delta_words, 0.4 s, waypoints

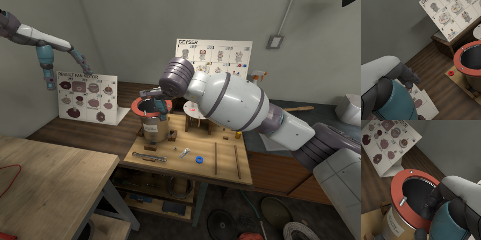R -91 367 475, -7 100 4, -41 -6 91, 8, tips 25 36 134, 27 75 135, 9 55 79. L -402 199 485, 0 100 1, -38 1 -93, 119, tips 21 14 152, 30 -130 154, 6 -130 154. Base. Head 11 40. Camera 579, 0 64 77, 100 0 0

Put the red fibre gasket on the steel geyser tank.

R right 1 down 3 tipright 1 close 8t501507498i501493497m500500500 L right 0
